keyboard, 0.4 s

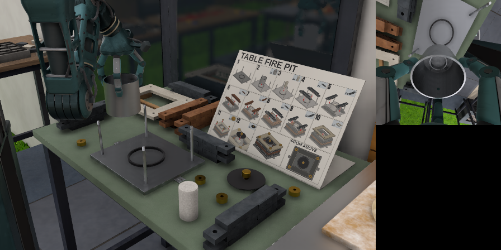R -196 378 1048, 0 100 0, -83 0 -56, 92, tips 0 -55 152, 47 27 152, -46 26 152. Base. Camera 603, -1 44 90, 100 2 0

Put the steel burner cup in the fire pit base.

> s1 x15 B 1 0 -10.7
